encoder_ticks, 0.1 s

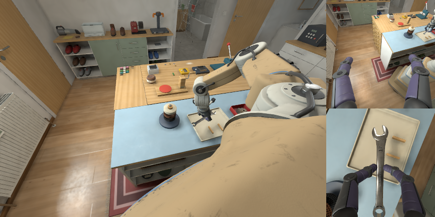R joints 81 67 -126 100 -64 -29 -46, 224 -552 982, -7 -43 -90, -99 15 0, 12, tips 0 -16 146, 0 13 146. L joints 79 111 -61 103 -61 52 153, 296 490 1346, 55 -66 -51, -73 -67 8, 126, tips 0 75 146, 0 -74 147. Torso joints 714. Base. Head -42 48. Camera 56 -27 1585, 50 -46 -74, -67 -74 1
2965,2811,611,3187,1320,1717,1529,12,0,-16,146,0,13,146,2952,3307,1356,3217,1352,2642,3792,126,0,75,146,0,-74,147,714,0,0,2048,1571,2599

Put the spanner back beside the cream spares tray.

2864,2848,661,3114,1384,1731,1508,0,0,-4,141,0,-8,136,2951,3306,1357,3215,1352,2642,3791,126,0,75,146,0,-74,147,714,0,0,2048,1572,2599
